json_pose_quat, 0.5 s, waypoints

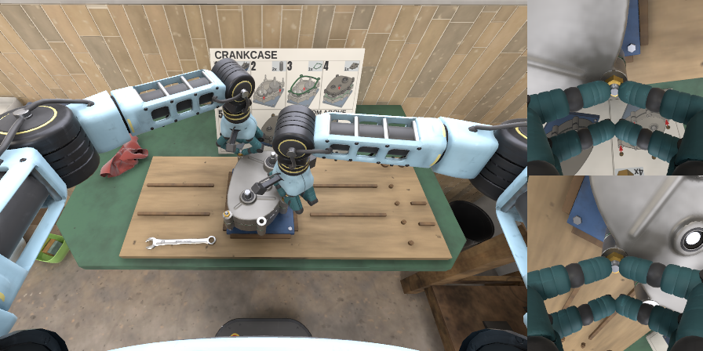R 414 -67 104, 4 -7 -100, 86 52 0, 4, tips 19 -9 109, 19 10 109, -19 7 109, -19 -7 109. L 560 58 104, 8 -1 -100, 16 99 0, 4, tips 19 9 109, 19 -11 109, -19 -7 109, -19 7 109. Base. Head 0 55. Camera 125 0 606, 57 0 -82, 0 -100 0
{"right": {"position": [0.414, -0.067, 0.104], "rotation": [0.035, 0.491, 0.870, -0.022], "gripper": 0.004, "thumb": [0.019, -0.009, 0.109], "index": [0.019, 0.010, 0.109], "middle": [-0.019, 0.007, 0.109], "ring": [-0.019, -0.007, 0.109]}, "left": {"position": [0.560, 0.058, 0.104], "rotation": [0.042, 0.080, 0.996, -0.002], "gripper": 0.004, "thumb": [0.019, 0.009, 0.109], "index": [0.019, -0.011, 0.109], "middle": [-0.019, -0.007, 0.109], "ring": [-0.019, 0.007, 0.109]}, "base": [0.000, 0.000, 0.000], "head": [0.000, 0.961]}

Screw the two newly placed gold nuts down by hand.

{"right": {"position": [0.392, -0.065, 0.103], "rotation": [0.019, 0.898, 0.439, -0.040], "gripper": 0.000, "thumb": [0.019, -0.006, 0.108], "index": [0.019, 0.004, 0.105], "middle": [-0.019, 0.004, 0.106], "ring": [-0.019, -0.004, 0.106]}, "left": {"position": [0.544, 0.041, 0.103], "rotation": [0.031, 0.631, 0.775, -0.025], "gripper": 0.000, "thumb": [0.019, 0.004, 0.106], "index": [0.019, -0.002, 0.104], "middle": [-0.019, -0.002, 0.105], "ring": [-0.019, 0.003, 0.106]}, "head": [0.002, 0.961]}
